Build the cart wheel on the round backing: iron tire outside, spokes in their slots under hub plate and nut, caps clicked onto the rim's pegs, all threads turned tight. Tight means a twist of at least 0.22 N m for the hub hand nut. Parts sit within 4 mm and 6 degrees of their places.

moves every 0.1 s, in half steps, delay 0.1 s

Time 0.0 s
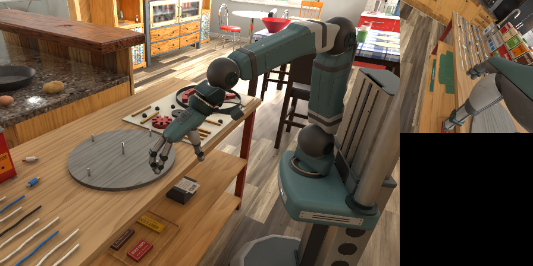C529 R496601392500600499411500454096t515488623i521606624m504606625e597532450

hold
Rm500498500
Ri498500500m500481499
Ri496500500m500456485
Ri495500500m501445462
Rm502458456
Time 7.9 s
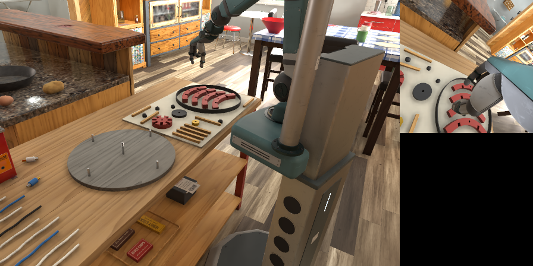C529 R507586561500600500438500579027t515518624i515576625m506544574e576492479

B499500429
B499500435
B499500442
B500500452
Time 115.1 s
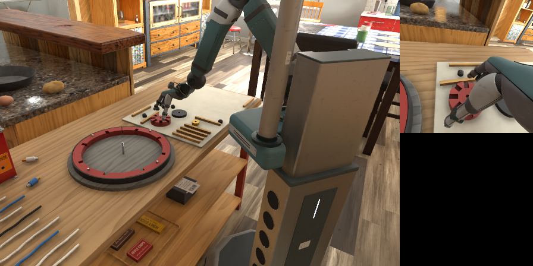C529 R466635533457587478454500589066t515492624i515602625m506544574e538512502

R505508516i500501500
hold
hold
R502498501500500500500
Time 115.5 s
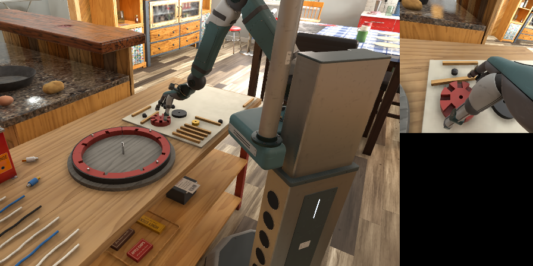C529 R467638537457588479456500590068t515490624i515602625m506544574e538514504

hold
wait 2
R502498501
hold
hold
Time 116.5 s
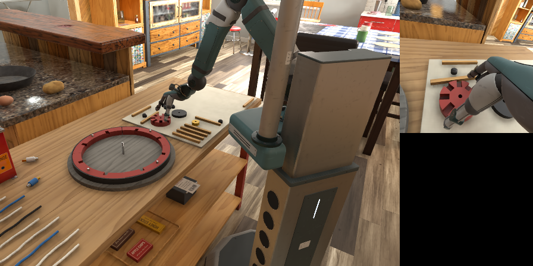C529 R467639537457588479456500590068t515490624i515602625m506544574e537514504

R500526500
R500520500
R499514502
hold
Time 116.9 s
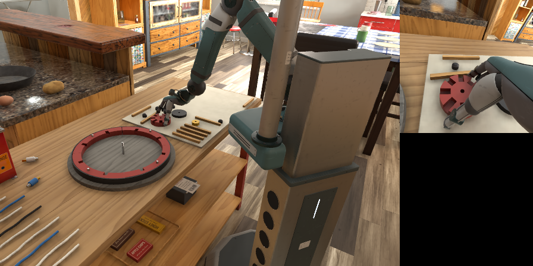C529 R467644537457588479456500590068t515490624i515602625m506544574e534518506

R500502500
Rt500506501i500495501
hold
Rt500506500i500501499
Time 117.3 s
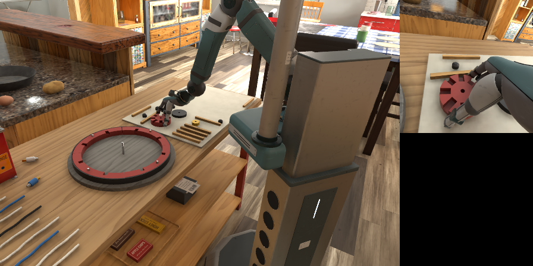C529 R467644537457588479456500590064t515492624i516599626m506544574e534518506

Rt500507502i500498501
Rt500519503i500487502m501500497
Rt501529503i501473503
Rt501530502i501471502m500500497
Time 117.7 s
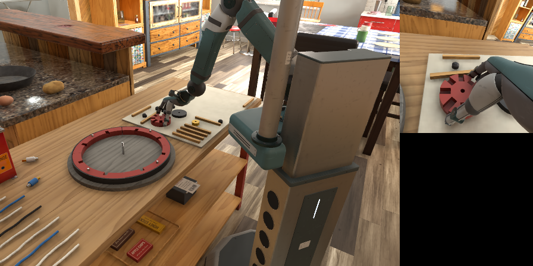C529 R467644537457588479456500590060t515496625i516598626m506544573e534518506

Rt501530501i501470502m500500497
Rm500500497
Rm500500497
Rm500500497
hold
Rm500500497
hold
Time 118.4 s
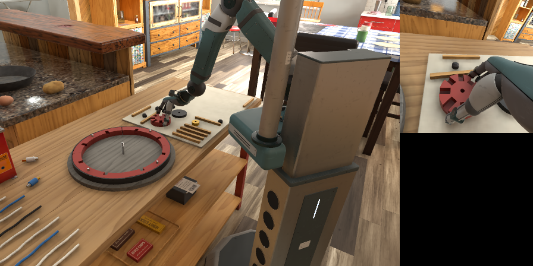C529 R467644537457588479456500590059t516497625i516597626m506544566e534518506

R500502500m500500497
hold
hold
Rm500501499
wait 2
R499482497
R499458497
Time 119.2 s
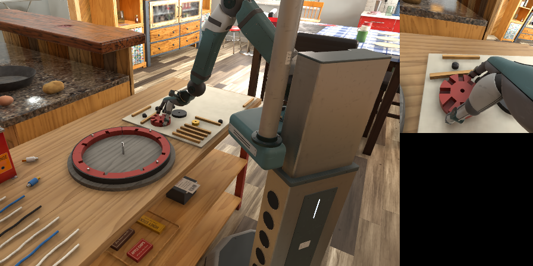C529 R467644537457588479456500590059t516497625i516597626m506545563e533519507

R497430494
R493418483500496500500
R481436451500488500500
R468464417500482500500
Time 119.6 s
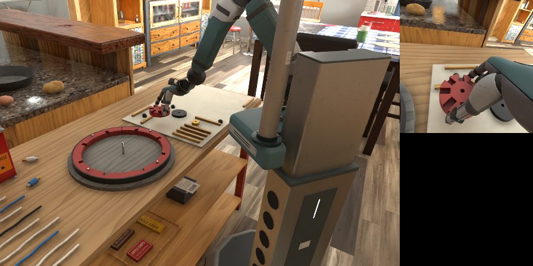C529 R466630535457588478454500589059t516497625i516597626m506545563e541510501

R458484398500476500500
R456494392500476500500
R457498390500476500500
R458500389500476500500
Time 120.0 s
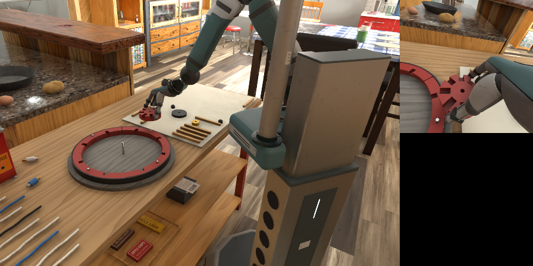C529 R457627511463588471438500579059t516497625i516597626m506545563e540507491

R456500388500474500500
R456500388500476500500
R456500388499476502500
R457500390499478502500
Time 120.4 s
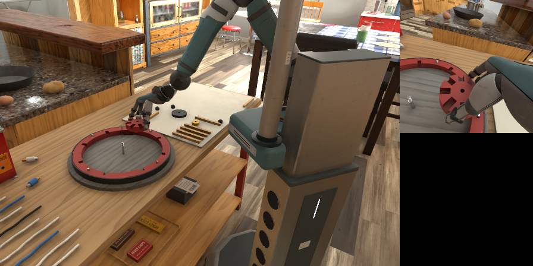C529 R449627491468588465427500568059t516497625i516597626m506545563e537508485

R463500400500480500500
R469500415500484500500
R480506441500488500500
R489512467
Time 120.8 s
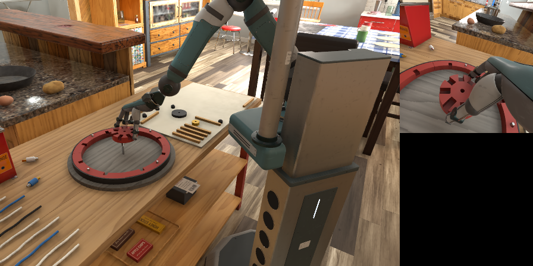C529 R442628472473588461418500557059t516497625i516597626m506545563e533511477

R495512484499498502500
R498506492
hold
R501500498500500500500
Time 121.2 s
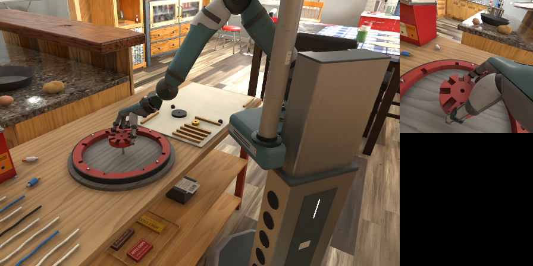C529 R441630469473588460417500555059t516497625i516597626m506545563e531513476

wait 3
R502502501
R502506501
R502510501
R500518500
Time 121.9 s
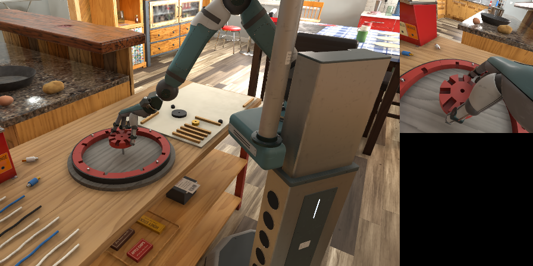C529 R441630469473588460417500555059t516497625i516597626m506545563e530513475

R500526500
R500532500
R500534500
R500534500
